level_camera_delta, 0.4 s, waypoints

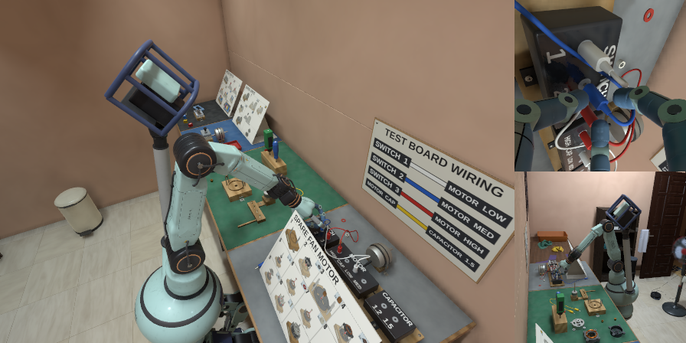R 181 805 714, 64 77 -7, 76 -64 -10, 27, tips 0 -21 147, 20 11 147, -18 10 146. Base. Camera 899, -5 59 80, 100 9 0

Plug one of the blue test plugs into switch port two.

R499499501501500502489t500505500i492496500m504498500
